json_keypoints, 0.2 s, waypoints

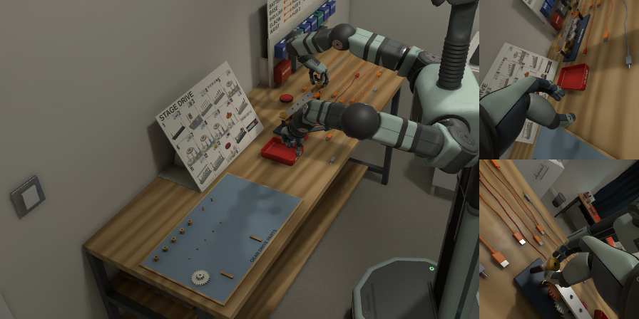R 411 -505 100, 0 0 -100, -94 35 0, 28, tips 13 19 104, 20 60 105, 5 60 105, -8 34 55. L 495 -21 137, 0 0 -100, -46 89 0, 36, tips 13 -15 104, 20 -63 105, 6 -64 105, -9 -34 56. Base. Camera 450 1387 1203, 12 -78 -62, -99 -11 -7
{"right": {"points": [411.1, -504.6, 220.4, 433.9, -513.4, 100.5, 388.9, -496.5, 100.3], "thumb": [12.8, 18.9, 104.2], "index": [20.0, 59.7, 105.2], "middle": [4.8, 59.6, 105.4], "ring": [-8.3, 33.6, 55.2]}, "left": {"points": [494.5, -21.8, 257.3, 481.9, 3.5, 137.3, 507.5, -46.5, 137.3], "thumb": [12.9, -14.9, 104.2], "index": [20.3, -63.4, 105.0], "middle": [5.8, -63.8, 105.1], "ring": [-8.6, -34.1, 55.5]}, "base": [0.0, 0.0, 0.000]}

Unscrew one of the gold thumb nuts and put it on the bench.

{"right": {"points": [409.5, -505.2, 221.7, 425.2, -522.7, 101.7, 394.3, -487.2, 101.7], "thumb": [12.9, 19.0, 104.2], "index": [20.0, 59.5, 105.2], "middle": [4.8, 59.1, 105.3], "ring": [-8.4, 34.4, 54.8]}, "left": {"points": [495.0, -21.6, 257.2, 481.7, 3.4, 137.3, 507.8, -46.1, 137.1], "thumb": [12.8, -14.9, 104.2], "index": [20.3, -63.9, 105.0], "middle": [5.7, -63.5, 105.0], "ring": [-8.6, -34.1, 55.3]}}
